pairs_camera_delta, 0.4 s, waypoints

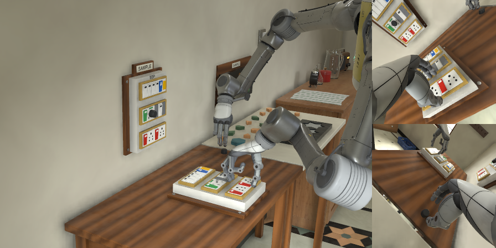R 154 65 1826, -2 96 29, -27 28 -92, 47, tips 13 19 134, 26 83 135, 7 83 135, -11 43 71. L 176 173 1414, -7 97 24, 86 18 -48, 62, tips 12 -11 134, 26 -90 135, 7 -90 135, -11 -44 71. Camera 647, 2 -96 -29

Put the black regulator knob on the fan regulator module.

R: position x=-1 y=+29 z=+9 grip=-14 thumb thumb_x=+1 thumb_y=+6 thumb_z=+0 index index_x=+0 index_y=-9 index_z=+0 middle middle_x=+0 middle_y=-9 middle_z=+0 ring ring_x=+0 ring_y=+0 ring_z=+0 | L: position x=+1 y=+1 z=+0 rotation rx=+0.8 ry=-0.2 rz=-0.9 grip=-16 thumb thumb_x=+2 thumb_y=-8 thumb_z=+0 index index_x=+0 index_y=+9 index_z=+0 middle middle_x=+0 middle_y=+9 middle_z=+0 ring ring_x=+0 ring_y=+0 ring_z=+0
